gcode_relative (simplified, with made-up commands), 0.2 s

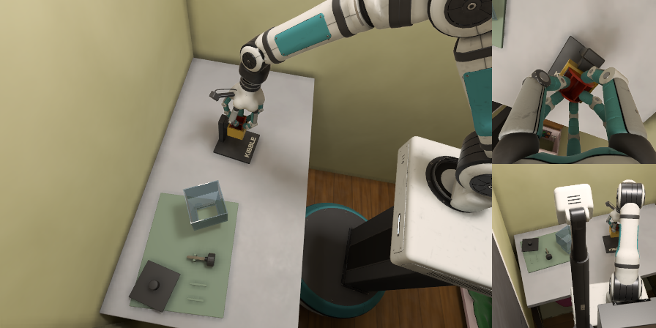R 629 -100 1009, 10 8 -99, -32 -94 -10, 28, tips 0 -24 145, 31 -10 147, 10 13 142, -15 20 145, -25 -8 145. Base. Camera 491 407 1716, 9 -45 -89, -95 -32 6

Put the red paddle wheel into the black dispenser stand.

G91 G1 X0.3 Y-0.6 Z-3.3 A0.0 B0.0 C0.0 S12.7
M100 (index) 1.5 0.0 1.5
M100 (middle) 1.0 1.0 1.0
M100 (ring) -0.6 1.1 0.1
M100 (little) -1.6 -1.0 1.0
